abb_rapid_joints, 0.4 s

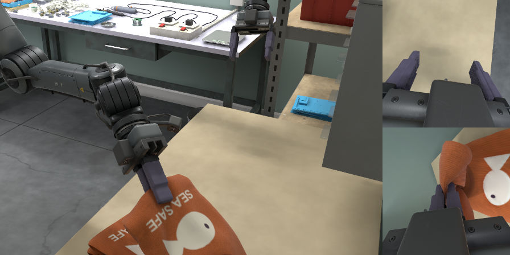R joints 28 -3 13 75 35 -40 60, 700 -446 915, 68 -48 -55, -56 14 -81, 8. L joints 93 29 -108 60 -42 38 42, 677 132 998, 13 -65 -75, -98 1 -18, 90. Torso joints 433. Base. Camera 964 -964 1366, -34 81 -47, 92 40 4
T_ROB_R: MoveAbsJ [28.4,-3.0,12.8,75.5,35.2,-40.3,60.3], vmax, fine, tool0;
T_ROB_R: g_MoveTo 7.9;
T_ROB_L: MoveAbsJ [92.5,29.4,-108.3,59.9,-41.9,37.6,42.1], vmax, fine, tool0;
T_ROB_L: g_MoveTo 90.2;
Set_torso [433.0];
Set_base [0.0,0.0,0.0];

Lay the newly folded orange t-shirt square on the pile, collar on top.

T_ROB_R: MoveAbsJ [26.1,-3.8,13.5,77.3,33.4,-38.5,61.6], vmax, fine, tool0;
T_ROB_R: g_MoveTo 4.0;
T_ROB_L: MoveAbsJ [92.5,29.3,-108.3,59.9,-41.9,37.6,42.1], vmax, fine, tool0;
Set_base [0.0,0.1,0.0];
